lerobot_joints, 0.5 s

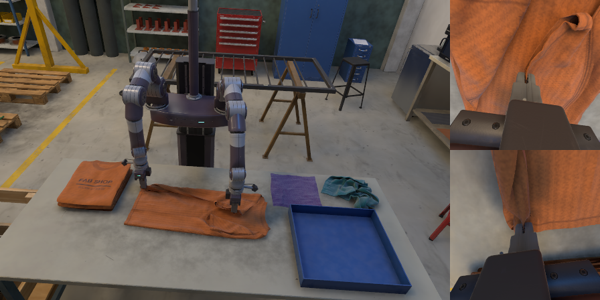R joints 5 42 53 84 -29 1 -66, 359 -217 860, 0 -1 -100, 100 0 0, 2. L joints 9 59 33 61 0 27 -100, 504 260 878, 0 0 -100, -100 1 0, 4. Torso joints 863. Base. Camera 1516 205 1952, -81 -1 -58, -4 100 5
{"right_j1.pos": 5.2, "right_j2.pos": 42.2, "right_j3.pos": 53.0, "right_j4.pos": 84.2, "right_j5.pos": -29.1, "right_j6.pos": 0.7, "right_j7.pos": -66.2, "right_grip.pos": 3, "left_j1.pos": 9.1, "left_j2.pos": 59.0, "left_j3.pos": 33.0, "left_j4.pos": 60.9, "left_j5.pos": 0.2, "left_j6.pos": 27.1, "left_j7.pos": -99.9, "left_grip.pos": 4, "t1.pos": 863.1, "forward.pos": 0.0, "left.pos": 0.0, "turn_left.pos": 0.0}

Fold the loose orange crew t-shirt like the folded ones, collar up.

{"right_j1.pos": 5.1, "right_j2.pos": 47.9, "right_j3.pos": 44.6, "right_j4.pos": 86.9, "right_j5.pos": -28.4, "right_j6.pos": 0.7, "right_j7.pos": -66.6, "right_grip.pos": 0, "left_j1.pos": 8.3, "left_j2.pos": 70.3, "left_j3.pos": 26.0, "left_j4.pos": 49.9, "left_j5.pos": 0.2, "left_j6.pos": 33.8, "left_j7.pos": -99.0, "left_grip.pos": 6, "t1.pos": 863.1, "forward.pos": -0.1, "left.pos": -0.1, "turn_left.pos": 0.0}
